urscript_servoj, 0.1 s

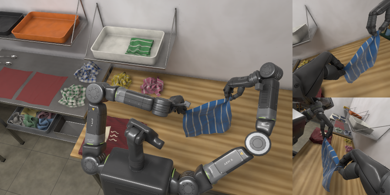R joints 145 50 -107 52 149 -109 -48, 494 -345 329, -23 16 -96, 29 95 9, 0, tips 15 45 122, 22 56 125, 4 57 125, -13 52 122, -27 54 109. L joints 148 6 -83 102 92 -83 113, 396 -142 295, 6 -36 -93, -100 -9 -3, 0, tips 15 -41 125, 22 -51 126, 5 -49 125, -13 -47 122, -28 -49 109. Torso joints 136. Base. Camera -301 -256 1293, 58 25 -78, 27 -96 -10
servoj([2.5241, 0.8695, -1.8758, 0.9036, 2.6079, -1.9038, -0.8387]) # right
rq_move(255) # right
set_thumb([0.015, 0.045, 0.122]) # right
set_index([0.022, 0.056, 0.125]) # right
set_middle([0.004, 0.057, 0.125]) # right
set_ring([-0.013, 0.052, 0.122]) # right
set_little([-0.027, 0.054, 0.109]) # right
servoj([2.5816, 0.0984, -1.4428, 1.7721, 1.6093, -1.4572, 1.9767]) # left
rq_move(255) # left
set_thumb([0.015, -0.041, 0.125]) # left
set_index([0.022, -0.051, 0.126]) # left
set_middle([0.005, -0.049, 0.125]) # left
set_ring([-0.013, -0.047, 0.122]) # left
set_little([-0.028, -0.049, 0.109]) # left
set_torso([0.136])
set_base([0.000, 0.000, 0.0000])

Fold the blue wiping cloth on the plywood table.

servoj([2.5104, 0.9039, -1.8687, 0.9239, 2.5736, -1.8694, -0.8878]) # right
set_thumb([0.017, 0.057, 0.116]) # right
set_index([0.021, 0.046, 0.121]) # right
set_middle([0.005, 0.051, 0.123]) # right
servoj([2.6625, -0.0114, -1.4391, 1.6672, 1.6743, -1.5709, 2.0006]) # left
set_thumb([0.018, -0.066, 0.115]) # left
set_index([0.020, -0.037, 0.120]) # left
set_middle([0.005, -0.043, 0.122]) # left
set_base([0.000, 0.000, -0.0001])
